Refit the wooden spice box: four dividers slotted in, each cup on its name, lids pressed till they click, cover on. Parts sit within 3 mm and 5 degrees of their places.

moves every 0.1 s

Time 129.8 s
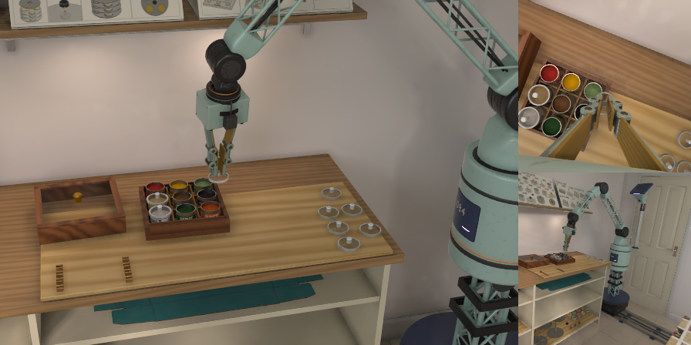C527 R471729704493598519589497545012e563562697

R431496494
R431496494
R432497494
R440499495
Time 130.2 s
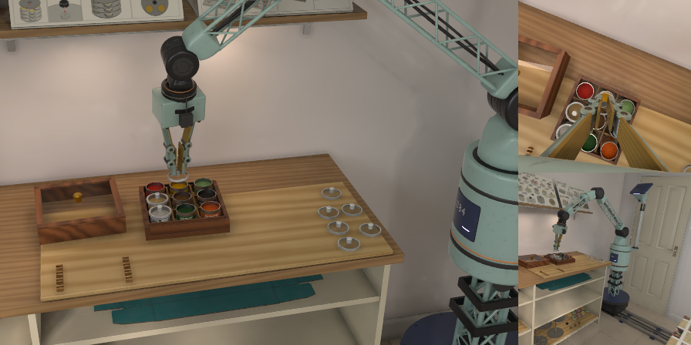C527 R444726701494598518589497545012e549577696

R451503497
R467506498
R480507500
R491505501
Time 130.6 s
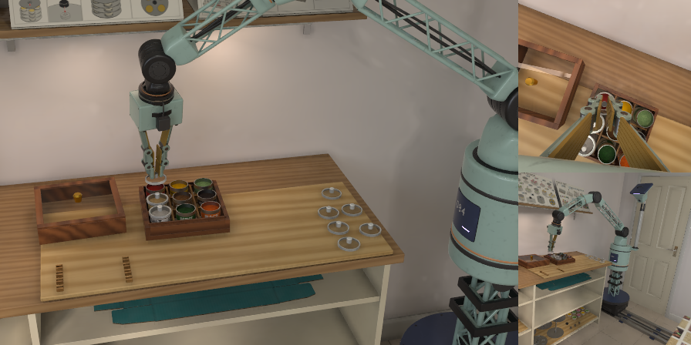C527 R431728699492598519589499545012e542589694

hold
hold
hold
hold
hold
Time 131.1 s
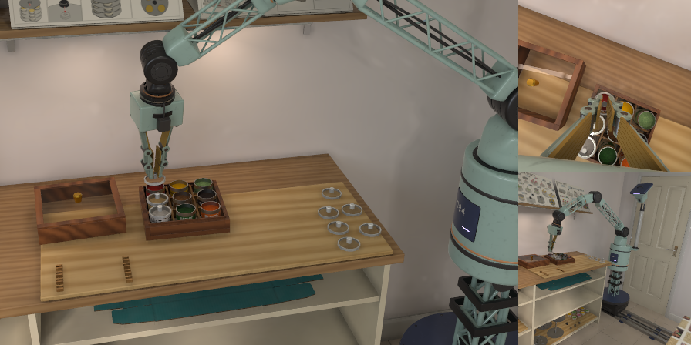C527 R431729700490598519589500545012e542588694

hold
R500507501
R500513501
R499515501
